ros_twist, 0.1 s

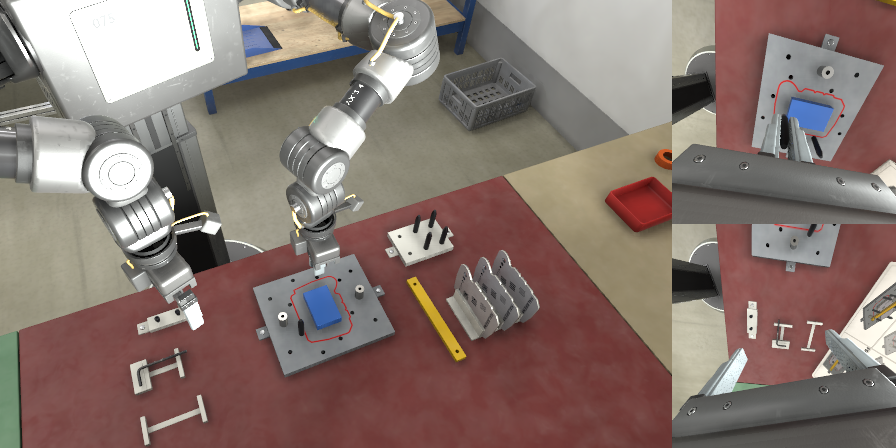R 464 -186 230, 0 0 -100, 100 6 0, 110. L 490 73 100, 0 0 -100, 96 -28 0, 11. Camera 914 -245 911, -47 40 -79, 63 78 2

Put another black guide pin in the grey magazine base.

right_twist: {linear: {x: 0.000, y: 0.000, z: 0.000}, angular: {x: 0.00, y: 0.00, z: 0.00}}
right_gripper: {position: 0.110}
left_twist: {linear: {x: -0.009, y: -0.202, z: -0.057}, angular: {x: 0.00, y: 0.00, z: 0.00}}
left_gripper: {position: 0.000}
